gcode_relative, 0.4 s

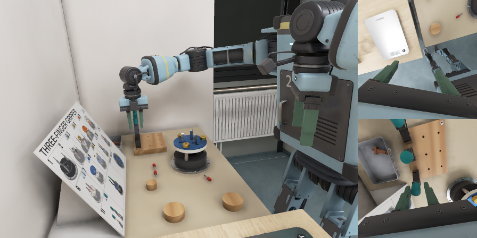R 580 -372 133, -1 0 -100, -100 9 1, 34. L 291 194 282, 0 0 -100, -57 -82 0, 94. Base. Camera 663 553 473, -26 -91 -33, -96 29 -4

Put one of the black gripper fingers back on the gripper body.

T1 G91 G1 X0.1 Y-0.3 Z-28.0 A0.0 B0.1 C0.4 S0.0
